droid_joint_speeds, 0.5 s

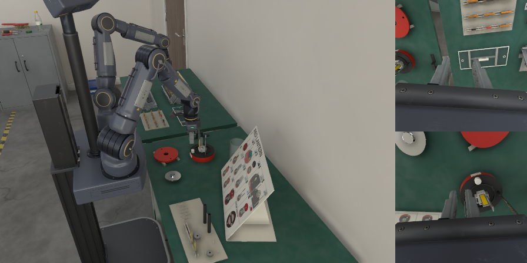R joints -47 50 -25 103 2 40 39, 416 -2 141, 0 0 -100, 20 98 0, 14. L joints -22 7 -42 102 -15 67 -26, 380 372 308, 0 0 -100, 20 98 0, 40. Torso joints 584. Base. Camera 59 -1211 983, 26 81 -53, 95 -31 -1

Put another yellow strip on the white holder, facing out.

[0.18, -0.42, -0.36, 0.68, 0.02, -0.37, 0.14, 0.87, 0.00, 0.00, 0.00, 0.00, 0.00, 0.00, 0.00, 0.64, 0.000, 0.000, 0.000, 0.000]
